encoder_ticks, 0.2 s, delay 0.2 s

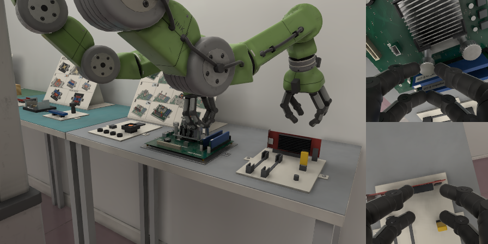R joints 18 -12 54 71 150 106 -131, 569 -337 1020, 42 -7 -90, -17 -99 0, 30, tips 18 -23 147, 18 23 147, -18 23 147, -18 -23 147. L joints -22 22 11 74 145 136 -49, 505 -46 962, -11 -23 -97, 91 -42 0, 15, tips 18 15 146, 18 -16 147, -18 -7 143, -18 6 144. Torso joints 845. Base. Camera -232 -488 1192, 79 56 -25, 58 -82 1
2248,1909,2663,2851,3753,3251,562,30,18,-23,147,18,23,147,-18,23,147,-18,-23,147,1794,2297,2170,2891,3693,3592,1492,15,18,15,146,18,-16,147,-18,-7,143,-18,6,144,845,0,0,2048

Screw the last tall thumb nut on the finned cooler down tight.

2248,1909,2663,2851,3753,3251,562,30,18,-23,146,18,24,147,-18,24,147,-18,-24,147,1765,2349,2260,2676,3521,3722,766,0,18,8,143,18,-4,142,-18,-4,142,-18,5,142,845,0,0,2048
